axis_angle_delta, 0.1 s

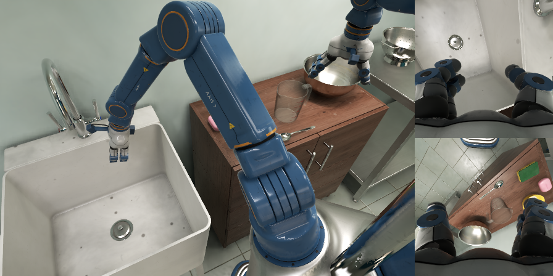R 471 65 610, 0 0 -100, 0 100 0, 115, tips 0 -72 116, 15 70 117, -15 70 117. L 178 676 392, 1 35 -94, 81 54 21, 65, tips 0 45 116, 15 -44 118, -15 -43 118. Camera -271 200 1056, 64 23 -74, 33 -94 -1

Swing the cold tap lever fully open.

right position: 0.0 0.0 0.0
left position: 2.7 2.7 3.4; rotation: 0.81 -0.22 0.54 5.2; gripper: 6.6; thumb: 0.0 0.0 0.0; index: 0.0 -0.1 0.0; middle: 0.0 0.0 0.0
